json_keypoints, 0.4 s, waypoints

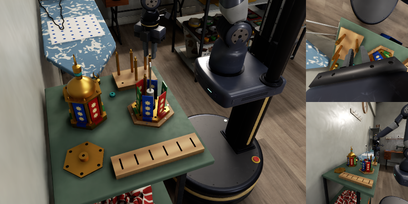R 385 -62 133, 0 0 -100, -64 77 0, 24. Base. Camera 671 752 683, -25 -68 -68, -94 34 0
{"arm": {"points": [384.4, -62.0, 252.7, 398.6, -78.9, 132.7, 370.7, -45.4, 132.6]}, "base": [0.0, 0.0, 0.000]}

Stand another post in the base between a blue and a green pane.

{"arm": {"points": [384.5, -61.7, 253.0, 391.4, -69.5, 133.1, 378.6, -54.1, 133.0]}, "base": [0.0, 0.2, 0.000]}
